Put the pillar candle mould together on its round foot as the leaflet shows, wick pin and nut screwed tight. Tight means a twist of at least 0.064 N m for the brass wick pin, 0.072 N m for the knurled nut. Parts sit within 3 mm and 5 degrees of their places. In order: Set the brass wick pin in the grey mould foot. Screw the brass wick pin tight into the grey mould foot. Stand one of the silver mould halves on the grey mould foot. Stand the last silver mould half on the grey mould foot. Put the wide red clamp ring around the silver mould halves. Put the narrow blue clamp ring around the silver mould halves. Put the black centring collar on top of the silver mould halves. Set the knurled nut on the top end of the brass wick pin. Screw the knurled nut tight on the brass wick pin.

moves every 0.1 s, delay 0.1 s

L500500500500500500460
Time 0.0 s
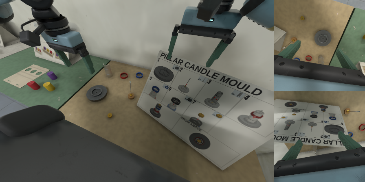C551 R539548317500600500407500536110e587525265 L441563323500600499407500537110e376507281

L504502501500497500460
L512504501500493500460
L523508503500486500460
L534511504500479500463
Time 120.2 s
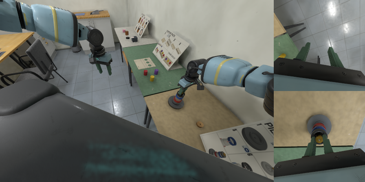C551 R574630350500600500414500450022e590547280 L446601363500600500404500527055e398513312

hold
R499500500500497500500
R499500500500483500500
R500500500500467499500
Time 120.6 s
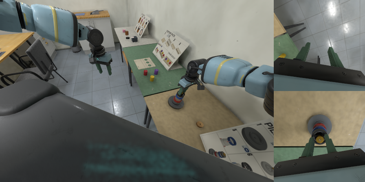C551 R574630350500600500415500448032e590547280 L446601363500600500404500527055e398513312

R500500500500454499500
R500500500500446500500
R500500500500442500500
R500500500500442500500
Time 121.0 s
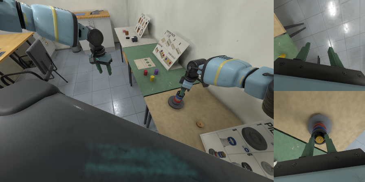C551 R574630350500600500462500407032e591548279 L446601363500600500404500527055e398513312

R500500500500442500500e500501500
R500500500500442499500
R500500500500441499500
R500501499500441500500
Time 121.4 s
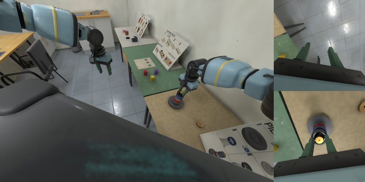C551 R574629350500600500547500412032e591549279 L446601363500600500404500527055e398513312

R500500500500442500500
R500500500500442500500
R500501500500442500500
R500500500500442500500
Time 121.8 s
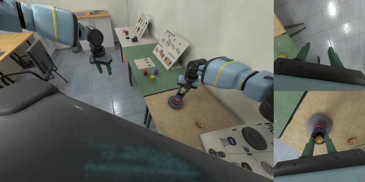C551 R574630350500600500598500480032e592552278 L446601363500600500404500527055e398513312

R500499501500442500500
R500500500500442500500
R500501500500442500500
R500501500500442499500
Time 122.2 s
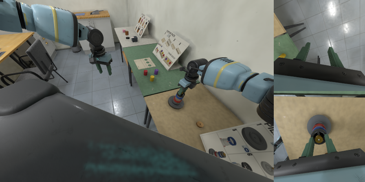C551 R574630350500600500579500562032e593553278 L446601363500600500404500527055e398513312

R500500500500442500500
R500499500500442500500
R500500500500442500500e500499500
R500500500500441500500
